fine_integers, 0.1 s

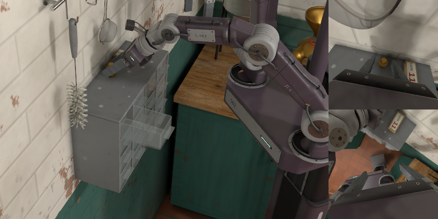R 278 -205 1581, 0 0 -100, 0 -100 0, 110. L 537 -246 1432, 50 -50 -71, -71 -71 0, 55. Camera 1004 1072 2415, -34 -69 -63, -91 41 5
27806,-20491,158134,-31413,-1,6,11000,53745,-24550,143239,24622,-10174,10112,5550

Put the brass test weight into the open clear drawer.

27745,-20445,158149,-31415,0,2,11000,54098,-24912,142634,24600,-10165,10149,5550
